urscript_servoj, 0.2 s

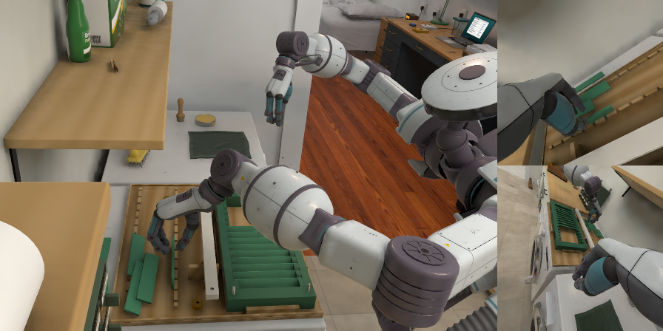R joints 95 90 -34 119 117 -77 -22, 551 -400 189, 0 0 -100, 58 82 0, 0, tips 22 51 153, 33 64 154, 9 63 154. L joints 137 39 -96 99 60 -69 66, 881 104 80, 8 0 -100, -100 0 -8, 15, tips 22 -41 153, 30 -76 154, 6 -77 154. Torso joints 271. Base. Camera 873 1059 825, -14 -87 -48, -99 12 7
servoj([1.6618, 1.5689, -0.5912, 2.0767, 2.0347, -1.3462, -0.3909]) # right
rq_move(255) # right
set_thumb([0.022, 0.051, 0.153]) # right
set_index([0.033, 0.064, 0.154]) # right
set_middle([0.009, 0.063, 0.154]) # right
servoj([2.3845, 0.6834, -1.6758, 1.7215, 1.0478, -1.2072, 1.1570]) # left
rq_move(222) # left
set_thumb([0.022, -0.041, 0.153]) # left
set_index([0.030, -0.076, 0.154]) # left
set_middle([0.006, -0.077, 0.154]) # left
set_torso([0.271])
set_base([0.000, 0.000, 0.0000])

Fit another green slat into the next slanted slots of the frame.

set_thumb([0.022, 0.052, 0.152]) # right
set_index([0.033, 0.063, 0.154]) # right
set_middle([0.009, 0.062, 0.154]) # right
servoj([2.3823, 0.6837, -1.6760, 1.7219, 1.0454, -1.2060, 1.1581]) # left
rq_move(221) # left
set_thumb([0.022, -0.040, 0.153]) # left
set_index([0.029, -0.076, 0.154]) # left
